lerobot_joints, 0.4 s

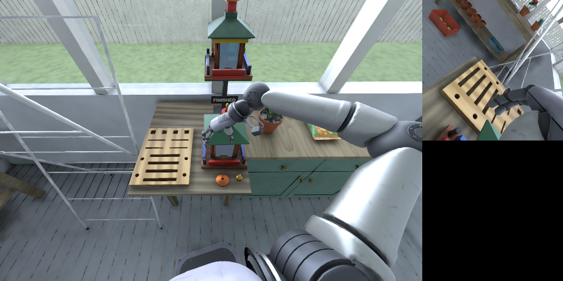R joints 125 65 57 110 -52 -56 -43, 446 -138 1017, -1 0 -100, 26 97 -1, 70, tips 13 -2 104, 20 81 105, 6 81 105, -8 34 55. Torso joints 773. Base. Head -15 51. Camera 124 -22 1440, 61 -17 -78, -27 -96 0
{"j1.pos": 125.5, "j2.pos": 64.5, "j3.pos": 56.6, "j4.pos": 110.0, "j5.pos": -52.0, "j6.pos": -55.9, "j7.pos": -42.9, "grip.pos": 87, "thumb_x.pos": 12.7, "thumb_y.pos": -2.1, "thumb_z.pos": 104.4, "index_x.pos": 20.1, "index_y.pos": 80.6, "index_z.pos": 105.5, "middle_x.pos": 5.6, "middle_y.pos": 80.7, "middle_z.pos": 104.9, "ring_x.pos": -8.1, "ring_y.pos": 33.8, "ring_z.pos": 55.1, "t1.pos": 773.0, "forward.pos": 0.0, "left.pos": 0.0, "turn_left.pos": 0.0, "pan.pos": -15.4, "tilt.pos": 51.0}

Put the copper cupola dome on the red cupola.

{"j1.pos": 118.1, "j2.pos": 72.4, "j3.pos": 49.5, "j4.pos": 121.3, "j5.pos": -65.1, "j6.pos": -44.0, "j7.pos": -42.1, "grip.pos": 87, "thumb_x.pos": 13.0, "thumb_y.pos": -2.3, "thumb_z.pos": 104.3, "index_x.pos": 20.1, "index_y.pos": 80.5, "index_z.pos": 105.4, "middle_x.pos": 5.6, "middle_y.pos": 80.6, "middle_z.pos": 104.9, "ring_x.pos": -8.2, "ring_y.pos": 33.9, "ring_z.pos": 54.6, "t1.pos": 772.7, "forward.pos": 0.2, "left.pos": 0.2, "turn_left.pos": 0.0, "pan.pos": -15.4, "tilt.pos": 51.0}
